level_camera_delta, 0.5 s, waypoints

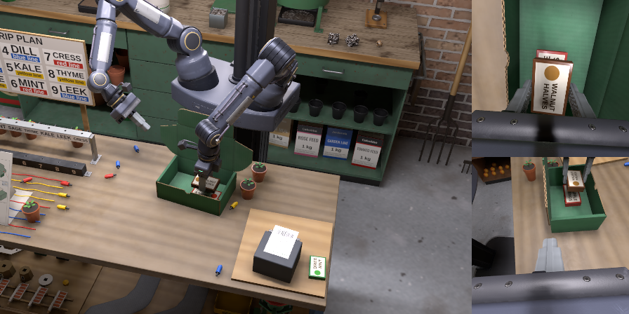R -275 1171 1522, 71 65 -26, -35 0 -94, 0. L -56 1260 1347, -5 100 8, 35 -6 93, 54. Base. Camera 2160, 2 65 76, 100 -4 0

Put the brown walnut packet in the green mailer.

R500500500 L497544502500500500517 B500500500
